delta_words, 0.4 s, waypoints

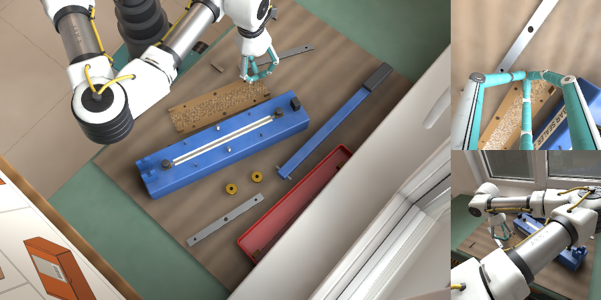R 31 1110 637, 8 100 -1, 42 -4 -91, 0, tips 0 -6 198, 3 4 199, -4 4 198. Base. Camera 1136, -4 93 36, 100 5 0

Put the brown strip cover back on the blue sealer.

R up 12 tipnear 3 tipleft 3 open 69t500537481i457472468m543474470
